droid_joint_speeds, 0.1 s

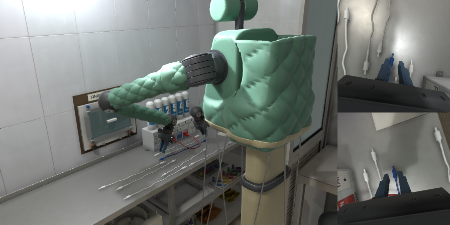R joints 55 51 -95 110 -134 91 -23, 590 -320 65, 1 -41 -91, -100 -2 0, 24. L joints 70 26 -114 104 -119 88 -1, 589 87 65, 0 41 -91, 100 0 0, 24. Torso joints 925. Base. Camera -763 1078 880, 75 -59 -31, -63 -78 -4

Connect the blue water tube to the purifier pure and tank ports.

[0.00, 0.00, 0.00, 0.00, 0.00, 0.00, 0.00, 0.78, 0.00, 0.00, 0.00, 0.00, 0.00, 0.00, 0.00, 0.78, 0.000, 0.000, 0.000, 0.00]
